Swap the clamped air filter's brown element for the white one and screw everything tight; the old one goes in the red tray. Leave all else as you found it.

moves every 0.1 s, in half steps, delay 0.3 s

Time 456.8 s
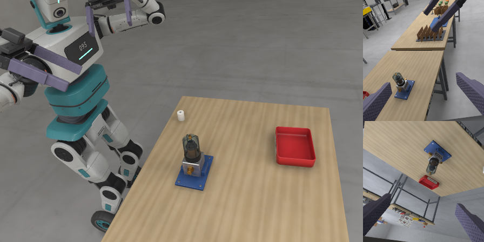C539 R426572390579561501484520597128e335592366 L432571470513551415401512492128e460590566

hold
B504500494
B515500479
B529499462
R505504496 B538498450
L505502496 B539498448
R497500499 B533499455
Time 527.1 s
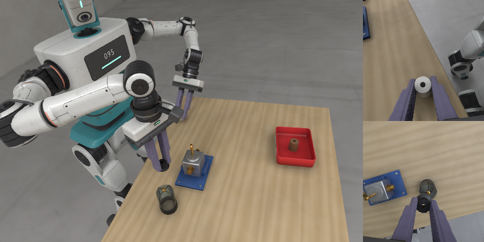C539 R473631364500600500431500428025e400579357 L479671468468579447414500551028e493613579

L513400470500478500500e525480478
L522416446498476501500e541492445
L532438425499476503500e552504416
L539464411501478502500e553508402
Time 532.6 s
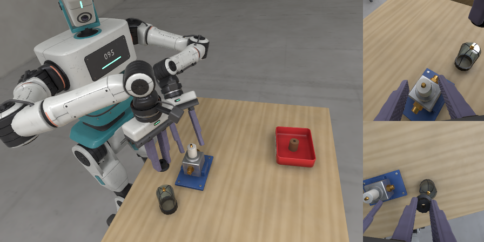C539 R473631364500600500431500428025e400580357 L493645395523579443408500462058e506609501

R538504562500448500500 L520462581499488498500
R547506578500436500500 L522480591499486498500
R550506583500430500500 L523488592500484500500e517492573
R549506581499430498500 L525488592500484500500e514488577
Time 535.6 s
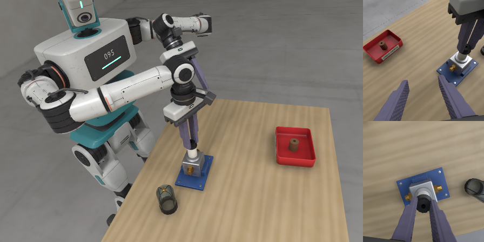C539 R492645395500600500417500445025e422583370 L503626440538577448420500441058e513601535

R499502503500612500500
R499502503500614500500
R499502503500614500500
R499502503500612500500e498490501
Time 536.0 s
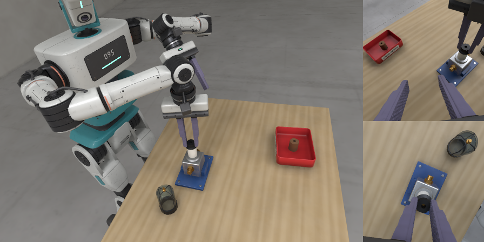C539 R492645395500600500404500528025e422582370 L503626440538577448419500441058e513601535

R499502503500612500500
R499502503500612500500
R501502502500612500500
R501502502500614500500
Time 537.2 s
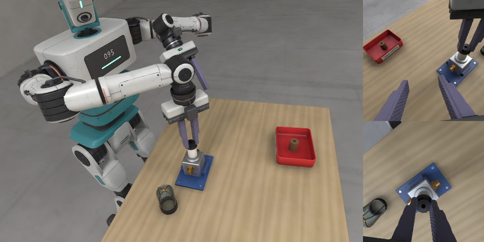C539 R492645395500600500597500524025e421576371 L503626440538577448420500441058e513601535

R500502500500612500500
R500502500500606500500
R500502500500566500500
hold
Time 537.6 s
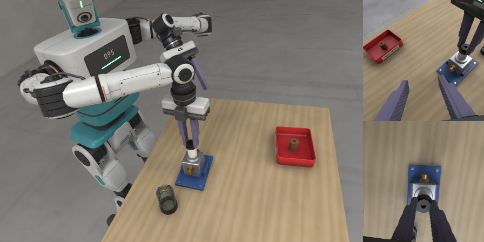C539 R492645395500600500581500442025e421574372 L503626440538577448420500441058e513601535

hold
hold
R500502500500500500511
hold
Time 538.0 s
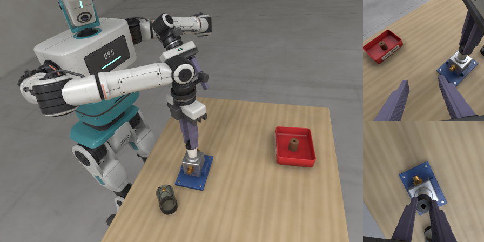C539 R492645395500600500561500421025e421573372 L503626440538577448419500441058e513601535

hold
hold
R500498500500474500500e498496501
R500496500500428500500
R500496500500400500500
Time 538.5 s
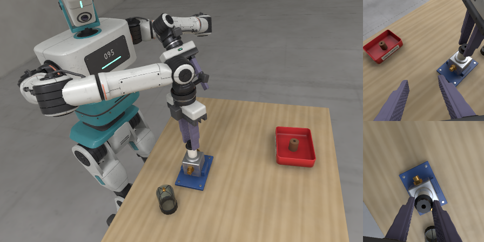C539 R492646395500600500561500420036e421573372 L503626440538577448419500441058e513601535

R499498498500392500500
R499498498500390500500
R500500500500390500500
R500500500500390500500
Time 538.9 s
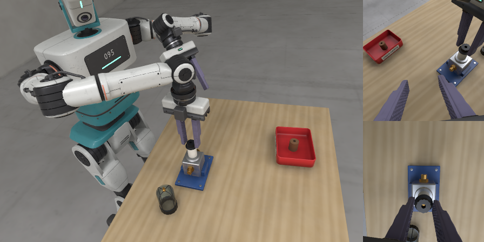C539 R492645395500600500597500476036e421575372 L503626440538577448420500441058e513601535

R500500500500390500500
R500500500500390500500
R498500501502390499500
R500500500502390499500e499502498
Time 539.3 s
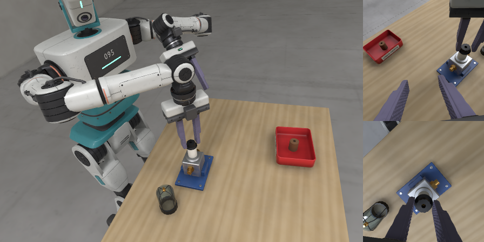C539 R492645395500600500582500557036e421577371 L503626440538577448419500441058e513601535

R502500499500392500500
R500500500499392498500
R500500500500390500500
R500500500500390500500
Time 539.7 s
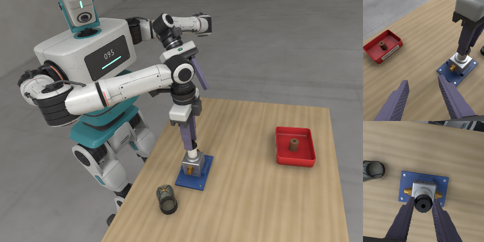C539 R492645395500600500512500599036e421579371 L503626440538577448419500441058e513601535

R500500500500390500500
R500500500500390500500
R500500500500390500500
R500502500500390500500
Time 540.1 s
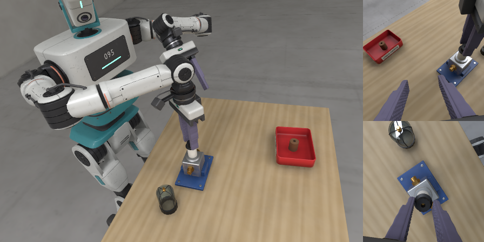C539 R492645395500600500434500575036e421581370 L503626440538577448419500441058e513601535

R500500500500390500500
R500500500500392500500
R500500500500392500500
R500500500500390500500e500500500
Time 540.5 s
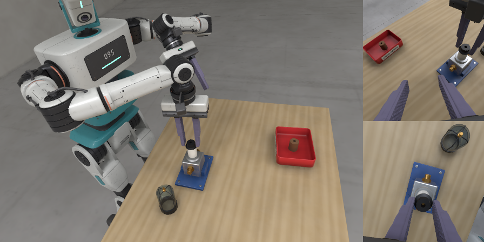C539 R492645395500600500400500500036e422583370 L503626440538577448419500441058e513601535

R500500500500390500500
R500500500500390500500
R500502500500390500500
R500500500500416500478
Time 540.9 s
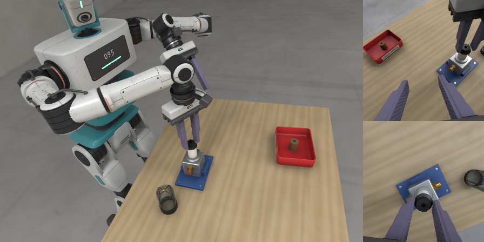C539 R492645395500600500434500425036e422584370 L503626440538577448419500441058e513601535

R500498500498460501500
R500500500
R500500500500500500500
hold
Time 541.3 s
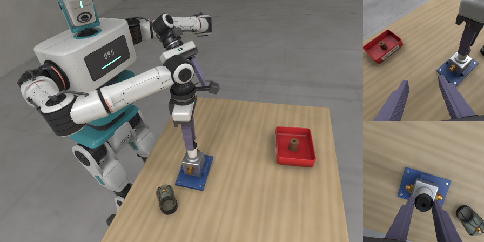C539 R492645395500600500488500401036e422585370 L503626440538577448419500441058e513601535

hold
R501500502500526500500
R500500500500572500500
R500500500502600499500
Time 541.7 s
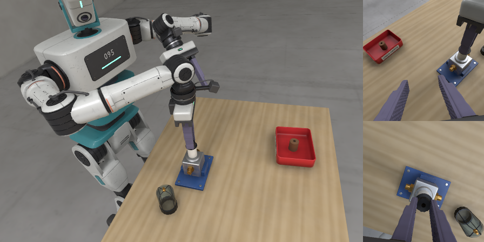C539 R492645395500600500488500401025e422585370 L503626440538577448420500441058e513601535

R500500500500608500500
R500500500500610500500e498488501
R500500500500612500500
R500500500500612500500
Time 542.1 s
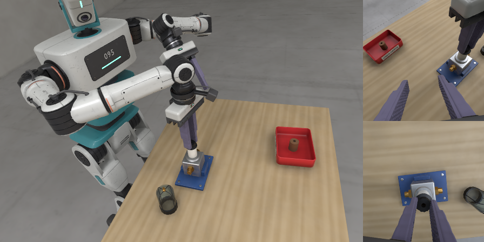C539 R492645395500600500428500430025e422584370 L503626440538577448420500441058e513601535

R500500500500610500500
R500500500500610500500
R500500500500610500500
R498500501500610500500
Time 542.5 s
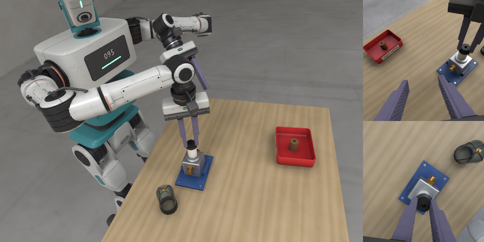C539 R492645395500600500400500508025e422583370 L503626440538577448419500441058e513601535

R498500501500610500500
R498500501500610500500e499484503
R498500501500612500500
R498500501500612500500
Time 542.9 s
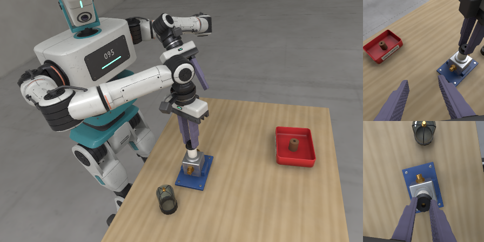C539 R492645395500600500440500580025e422582370 L503626440538577448420500441058e513601535

R498500501500610500500
R498500501500610500500
R498500501500610500500
R498500501501610502500
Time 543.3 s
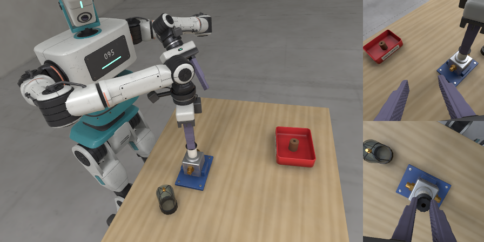C539 R492645395500600500522500598025e421579370 L503626440538577448420500441058e513601535

R498500501501610502500
R499500503501610502500
R499500503501610502500
R499500503500610500500e500484504
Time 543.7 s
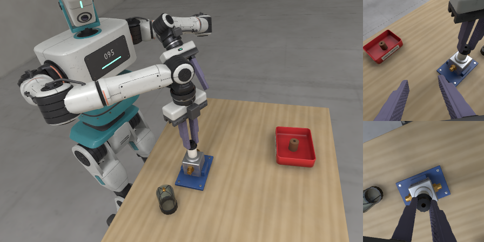C539 R492645395500600500588500548025e421577371 L503626440538577448420500441058e513601535

R499500503500612500500
R499500503501612502500
R499500503500610500500
R499500503500584500500
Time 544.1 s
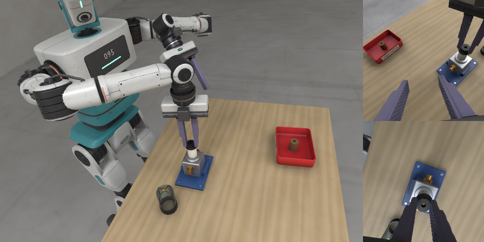C539 R492645395500600500594500466025e421574371 L503626440538577448419500441058e513601535

R499500503500540500500
hold
hold
R501500502500498500511
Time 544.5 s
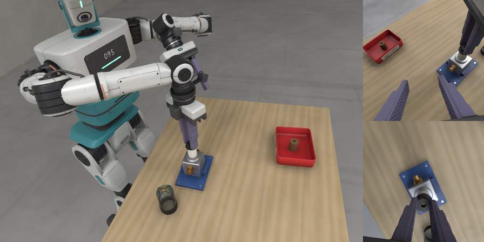C539 R492645395500600500558500419025e421573372 L503626440538577448419500441058e513601535

hold
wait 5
R500500500500500500500
R499500498500492500500
R499500498500454500500
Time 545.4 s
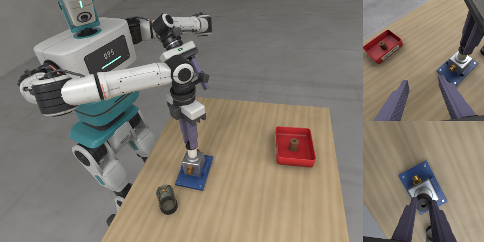C539 R492645395500600500558500419036e421573372 L503626440538577448420500441058e513601535

R500500500500412500500
R500500500500394500500
R500500500500390500500
R500500500500390500500
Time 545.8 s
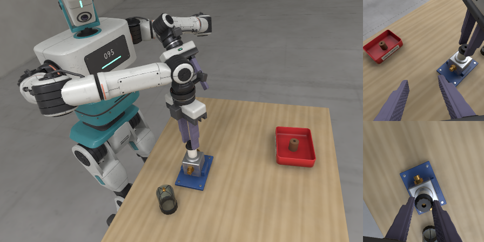C539 R492645395500600500576500436036e421574372 L503626440538577448419500441058e513601535

R500502500500390500500e502506499
R502500499500390500500
R500500500500392500500
R500500500500392500500
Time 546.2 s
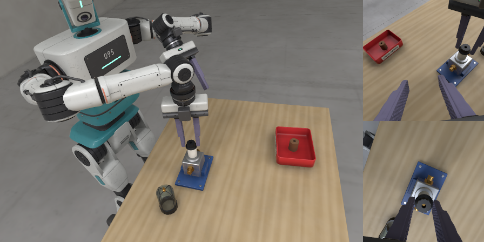C539 R492645396500600500599500514036e421576371 L503626440538577448419500441058e513601535

R500500500500390500500
R500500500500390500500
R500500500500390500500
R500500500500390500500
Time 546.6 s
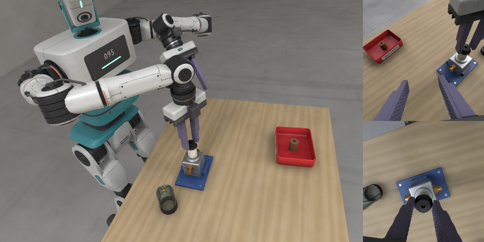C539 R492645395500600500555500583036e421579371 L503626440538577448420500441058e513601535

R500500500500390500500
R500500500500392500500
R500500500500392500500e500500500
R500500500500390500500
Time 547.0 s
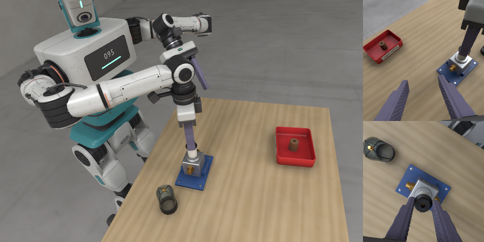C539 R492645395500600500474500597036e422581370 L503626440538577448419500441058e513601535

R500500500500390500500
R500502500500390500500
R500500500500390500500
R500498500500392500500
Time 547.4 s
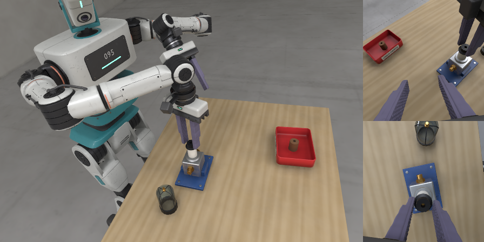C539 R492645396500600500411500545036e422582370 L503626440538577448419500441058e513601535

R499500498500392500500
R500502500500390500500
R500500500500390500500
R500500500500390500500
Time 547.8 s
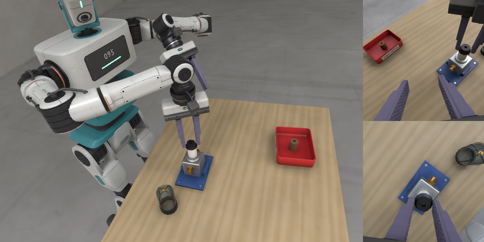C539 R492645395500600500407500463036e422584369 L503626440538577448419500441058e513601535

R500500500498398501478
R500500500498438501500
R500500500500480500500
hold
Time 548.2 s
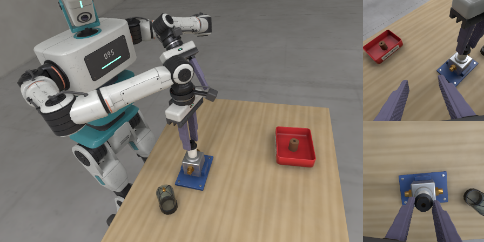C539 R492645395500600500465500406036e422585369 L503626440538577448419500441058e513601535

R500500500500508500500
R501500502500546500500e501492502
R500500500500588500500
R500500500500606500500
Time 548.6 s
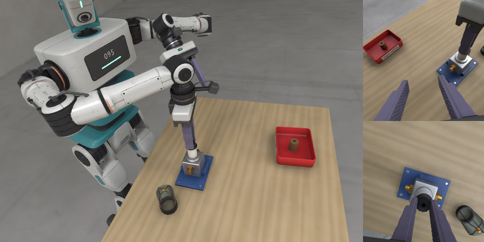C539 R492645395500600500482500402025e422585369 L503626440538577448419500441058e513601535

R500500500500610500500
R500500500500610500500
R500500500500610500500
R500500500500610500500e498490501
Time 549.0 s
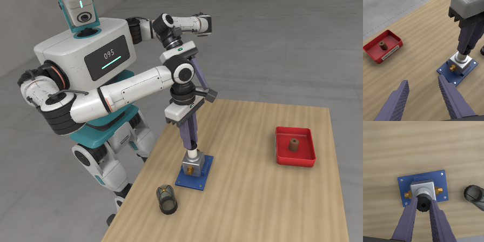C539 R492645395500600500426500433025e422584370 L503626440538577448419500441058e513601535

R500500500500608500500
R500500500500608500500
R498500501500610500500
R498500501500610500500
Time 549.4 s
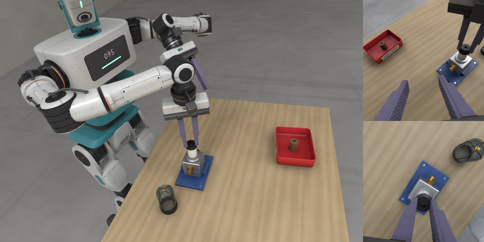C539 R492645395500600500401500511025e422582370 L503626440538577448419500441058e513601535

R498500501500610500500
R498500501500610500500e496490500
R498500501500610500500
R498500501500608500500
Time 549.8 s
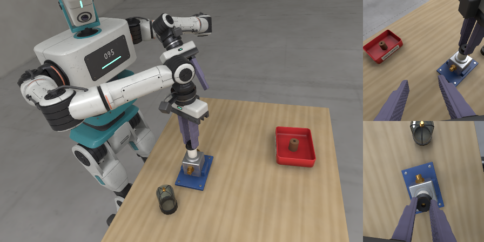C539 R492645395500600500442500582025e422581370 L503626440538577448419500441058e513601535

R498500501500608500500
R498500501500610500500
R498500501500610500500e499486503
R498500501500608500500
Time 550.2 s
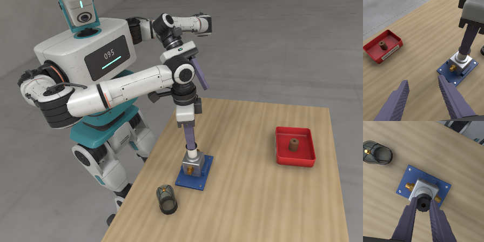C539 R492645395500600500523500597025e422580370 L503626440538577448420500441058e513601535

R499500503500608500500
R499500503500610500500
R499502503500610500500
R499502503500610500500
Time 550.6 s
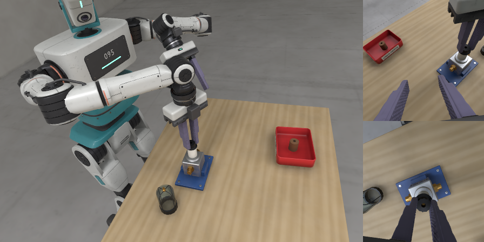C539 R492645395500600500588500548025e421577371 L503626440538577448420500441058e513601535

R499502503500610500500
R499502503500608500500e501482506
R499502503500600500500
R499502503500562500500
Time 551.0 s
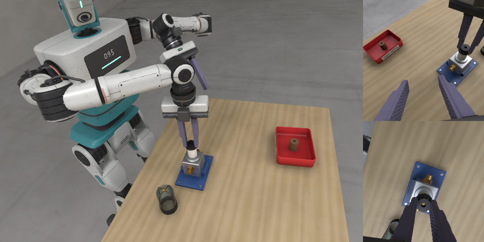C539 R492645395500600500594500466025e421575371 L503626440538577448419500441058e513601535

R501500502500522500500
hold
hold
R501500502500498500511
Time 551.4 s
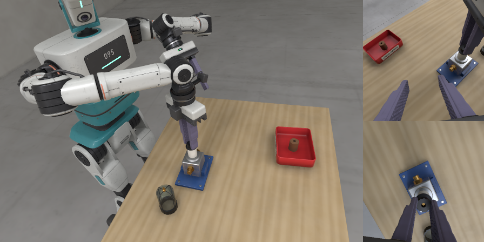C539 R492645395500600500559500419025e421572372 L503626440538577448419500441058e513601535

hold
hold
hold
R500500500500492500500
R499500498500456500500
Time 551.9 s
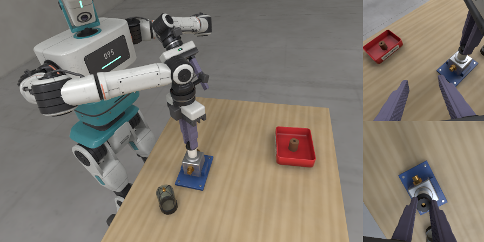C539 R492645395500600500559500419036e421573372 L503626440538577448419500441058e513601535

R499500498500418500500
R500502500500402500500
R500500500500398500500
R500500500500398500500
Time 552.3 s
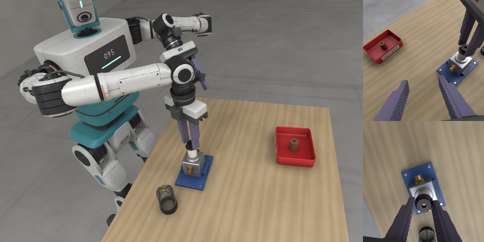C539 R492645395500600500582500443036e421574372 L503626440538577448419500441058e513601535

R500500500500398500500
R500500500500398500500
R501500497499398498500
R500500500500398500500
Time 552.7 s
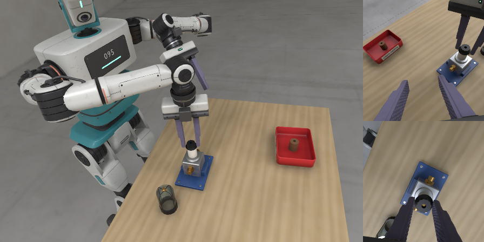C539 R492646396500600500598500517036e421577371 L503626440538577448420500441058e513601535

R500500500500398500500
R500500500500398500500
R500500500500398500500e500502500
R500500500500398500500
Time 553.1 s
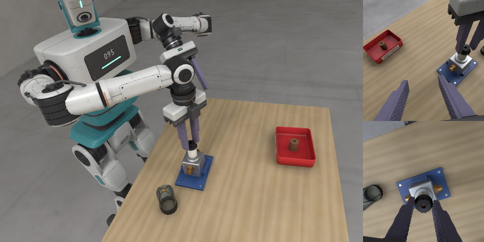C539 R492645395500600500557500582036e421579370 L503626440538577448420500441058e513601535

R500500500500398500500
R500502500500398500500
R500500500500406500478
R500500500500442500500
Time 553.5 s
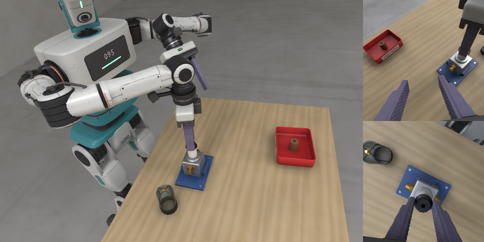C539 R492646395500600500482500598036e422580370 L503626440538577448420500441058e513601535

hold
R500500500
hold
hold
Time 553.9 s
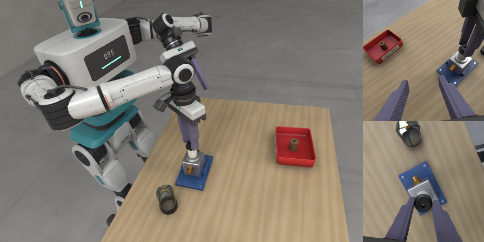C539 R492646395500600500441500580026e422582370 L503626440538577448419500441058e513601535

R498500501500508500500
R498500501502544499500
R498500501502584499500
R498500501500602500500
